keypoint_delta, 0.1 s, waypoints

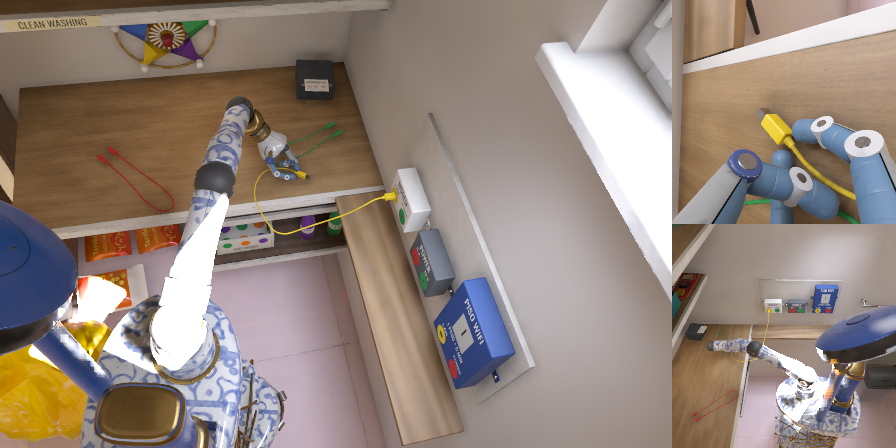R 32 1359 993, 66 71 -25, -66 71 27, 27, tips 0 29 102, 16 7 146, -16 7 146. Base. Camera 2236, 10 85 51, 99 -11 0

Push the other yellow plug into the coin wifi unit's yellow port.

R501502501496504499503497496t500500500i490499500m510500500 B500501500
